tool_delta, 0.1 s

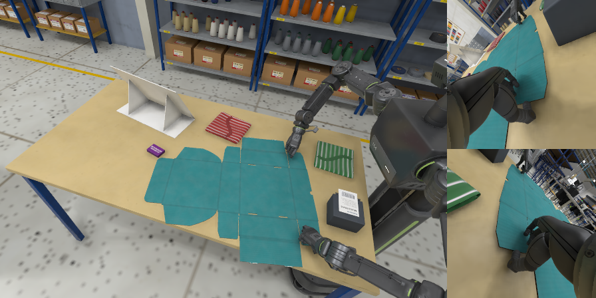R 419 906 858, -4 100 -9, -43 -9 -90, 23, tips 18 16 88, 13 68 91, 5 37 63, -8 34 56, -18 33 50. L 388 905 393, -2 100 9, 31 9 -95, 23, tips 18 -16 89, 13 -68 91, 5 -36 63, -8 -34 56, -18 -33 50. Base. Camera 906, 5 72 69, 100 -7 0

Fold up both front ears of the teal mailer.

R490505501500500501499t499497498i499500501m500500500r500500500l500500500 L489495501500500499499t499502498i500500501m500500500r500500500l500500501 B500500500
